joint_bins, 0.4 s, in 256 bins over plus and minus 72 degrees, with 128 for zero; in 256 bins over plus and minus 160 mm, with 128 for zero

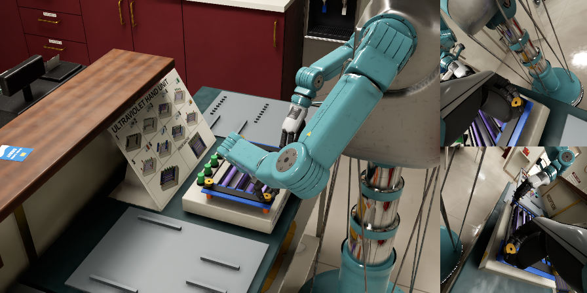R joints 25 35 -69 108 40 -48 -11, 284 -47 117, -1 -1 -100, 28 96 -1, 18, tips 14 31 124, 24 64 125, 6 64 124. L joints 26 48 -57 96 86 -69 -90, 285 206 117, 1 0 -100, 48 88 1, 18, tips 16 -32 123, 24 -64 124, 6 -65 124. Torso joints 465. Base. Camera -67 1319 1070, 33 -76 -56, -92 -39 -2

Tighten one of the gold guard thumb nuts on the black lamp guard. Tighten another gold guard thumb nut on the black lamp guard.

85 101 157 137 47 99 198 10 127 124 129 128 130 129 128 130 129 149 109 107 115 117 89 75 7 128 131 130 128 126 129 128 126 129 128 128 128 128
